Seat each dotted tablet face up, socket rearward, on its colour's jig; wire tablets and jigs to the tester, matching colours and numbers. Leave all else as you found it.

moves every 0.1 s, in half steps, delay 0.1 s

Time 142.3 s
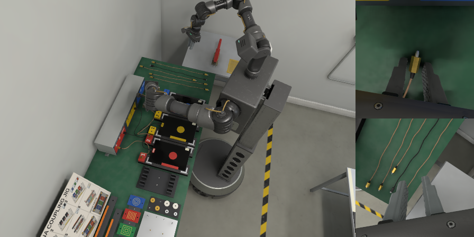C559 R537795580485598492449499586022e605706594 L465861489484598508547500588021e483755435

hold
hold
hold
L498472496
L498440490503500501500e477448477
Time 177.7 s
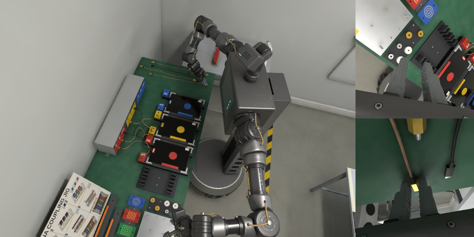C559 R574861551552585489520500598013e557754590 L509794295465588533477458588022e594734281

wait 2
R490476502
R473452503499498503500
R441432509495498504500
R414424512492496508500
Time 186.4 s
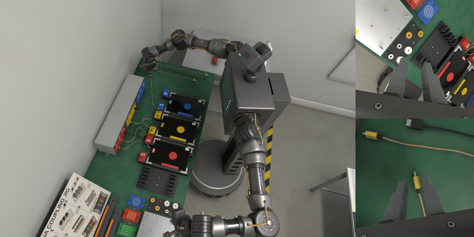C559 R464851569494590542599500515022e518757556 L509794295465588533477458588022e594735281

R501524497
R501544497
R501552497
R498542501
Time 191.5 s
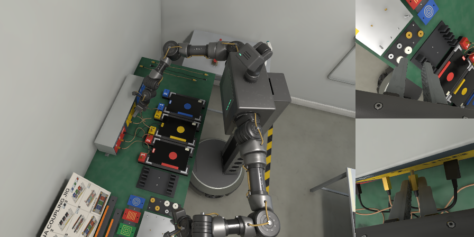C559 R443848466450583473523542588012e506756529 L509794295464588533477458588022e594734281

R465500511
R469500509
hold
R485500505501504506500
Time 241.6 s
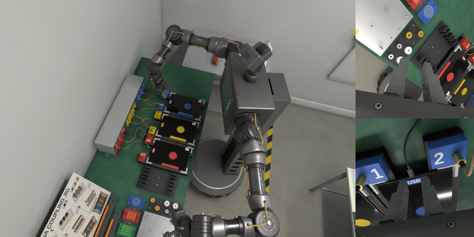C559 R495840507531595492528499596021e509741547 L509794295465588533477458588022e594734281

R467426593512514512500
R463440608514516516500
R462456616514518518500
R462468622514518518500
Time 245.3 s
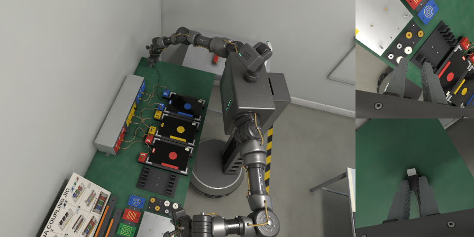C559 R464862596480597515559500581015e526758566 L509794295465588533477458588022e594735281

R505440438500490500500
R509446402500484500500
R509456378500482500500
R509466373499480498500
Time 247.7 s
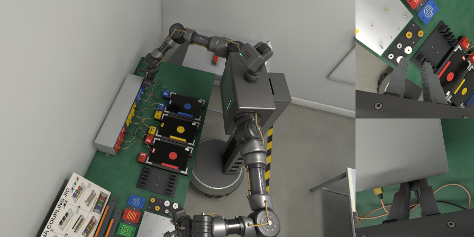C559 R459848528476597507525500597015e514744554 L509794295464587533477458588022e594734281

R465498509
hold
hold
R485498505
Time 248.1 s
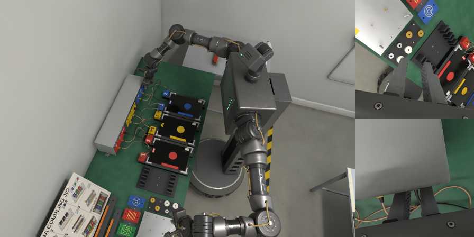C559 R458848528478597506525499597015e513744553 L510794295464587533477458588022e594734281

R496498502
R498498501
hold
hold
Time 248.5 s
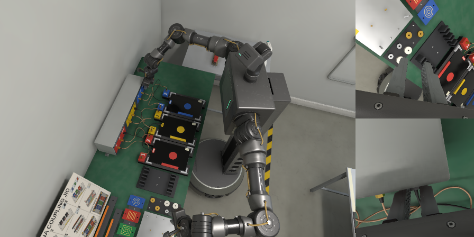C559 R458848528475597507525499597015e514744554 L509794295465588533477458588022e594734281

hold
hold
R496498500499500503510
hold
hold
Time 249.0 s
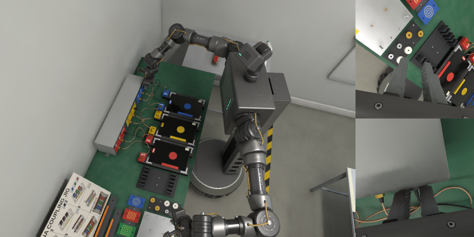C559 R458848528475597507525500597015e514744554 L509794295465588533477458588022e594734281

hold
hold
hold
R504486500
R510464498
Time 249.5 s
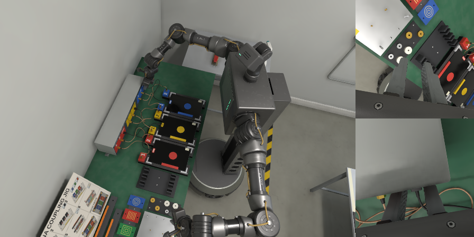C559 R457848528474596507525500597025e514744555 L509794295465588533477458588022e594734281

R516434497502496499500
R520406500501490497500
R526388504500480496500
R535382511501468493500e531416541
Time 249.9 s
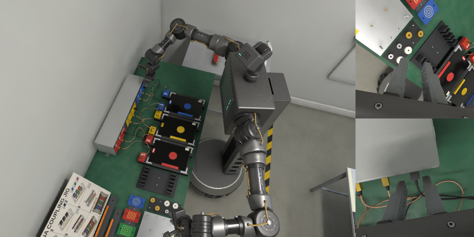C559 R460836528474596506522500597025e516736559 L509794295465588533477458588022e594734281

R547390516502454490500e543420549
R555402521502442490500e551428550
R560422521500438491500
R558436522499436492500
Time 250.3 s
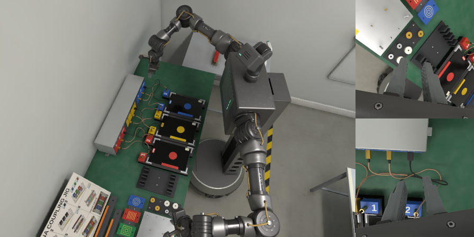C559 R469814531478598501493498600025e524721568 L509794295465588533477458588022e594734281

R551454521499442492500
R538470516499452494500
R524484509498470496500
R511494504499486498500
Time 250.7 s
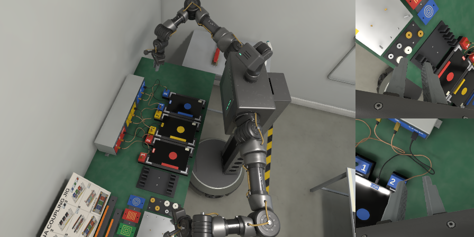C559 R479803535484598492455499589025e534715577 L509794295465588533477458588022e594734281

hold
hold
hold
hold
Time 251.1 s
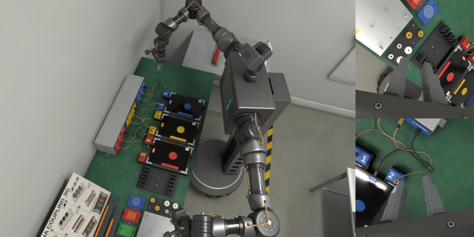C559 R480802535485598491449500586025e535714578 L509794295465588533477458588022e594734281

hold
hold
hold
hold
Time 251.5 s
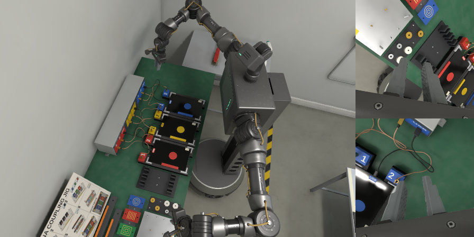C559 R480802535485598491449500586025e535714578 L509794295465588533477458588022e594734281

hold
hold
hold
hold
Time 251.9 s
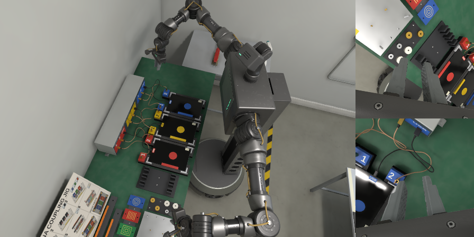C559 R480802535485598491449500586025e535714578 L509794295465588533477458588022e594734281

done
